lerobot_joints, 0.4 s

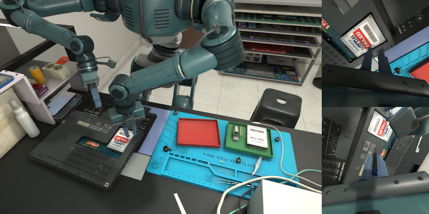R joints 91 47 -108 132 -121 61 -35, 382 -100 142, 32 25 -91, 72 56 41, 10. L joints 90 17 -116 97 -93 64 -58, 411 37 62, -1 -1 -100, -66 75 0, 16. Torso joints 413. Base. Camera 824 327 625, -69 -28 -67, -35 94 -3
{"right_j1.pos": 90.7, "right_j2.pos": 46.9, "right_j3.pos": -107.9, "right_j4.pos": 131.5, "right_j5.pos": -121.2, "right_j6.pos": 61.3, "right_j7.pos": -34.6, "right_grip.pos": 9, "left_j1.pos": 90.2, "left_j2.pos": 16.8, "left_j3.pos": -115.8, "left_j4.pos": 97.3, "left_j5.pos": -92.8, "left_j6.pos": 64.2, "left_j7.pos": -57.5, "left_grip.pos": 14, "t1.pos": 413.2, "forward.pos": 0.0, "left.pos": 0.0, "turn_left.pos": 0.0}

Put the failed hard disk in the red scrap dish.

{"right_j1.pos": 89.0, "right_j2.pos": 46.5, "right_j3.pos": -108.8, "right_j4.pos": 130.9, "right_j5.pos": -123.7, "right_j6.pos": 60.5, "right_j7.pos": -33.9, "right_grip.pos": 0, "left_j1.pos": 88.6, "left_j2.pos": 10.1, "left_j3.pos": -114.1, "left_j4.pos": 85.6, "left_j5.pos": -89.5, "left_j6.pos": 65.3, "left_j7.pos": -22.5, "left_grip.pos": 14, "t1.pos": 411.2, "forward.pos": 0.2, "left.pos": 0.1, "turn_left.pos": 0.0}
